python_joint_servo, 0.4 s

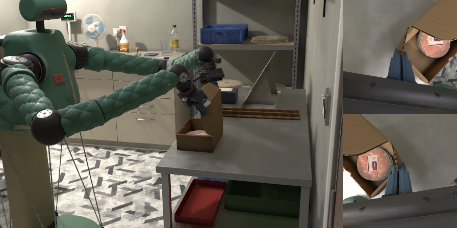R joints 74 46 -67 100 82 -66 -5, 884 -154 187, 37 47 -80, 82 -57 4, 2. L joints 69 43 -60 101 77 -71 -3, 881 135 187, 38 -47 -80, -81 -58 -4, 2. Torso joints 644. Base. Camera 1243 -1705 666, -29 91 -29, 95 29 -4
right.servo_j([1.300, 0.803, -1.163, 1.750, 1.424, -1.158, -0.090])
right.gripper.move(0.002)
left.servo_j([1.211, 0.747, -1.039, 1.762, 1.336, -1.239, -0.055])
left.gripper.move(0.002)
torso.move(0.644)
base.move(0.000, 0.000, 0.000)

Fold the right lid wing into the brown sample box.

right.servo_j([1.294, 0.806, -1.186, 1.861, 1.161, -1.173, 0.356])
right.gripper.move(0.000)
left.servo_j([1.202, 0.746, -1.064, 1.870, 1.081, -1.260, 0.363])
left.gripper.move(0.000)
